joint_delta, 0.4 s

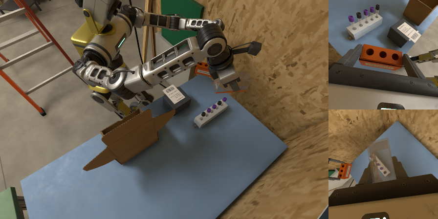R joints 114 23 -76 45 -91 86 1, 647 -189 1233, 53 23 -82, 40 -92 0, 44. L joints 67 33 -47 67 -70 85 -63, 553 113 1010, -2 -82 -57, -100 2 0, 101. Torso joints 380. Base. Camera 533 -597 1656, -16 48 -86, 95 30 -1

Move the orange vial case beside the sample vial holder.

R500500500501500500500490 L541349452253493601283490 B500500500
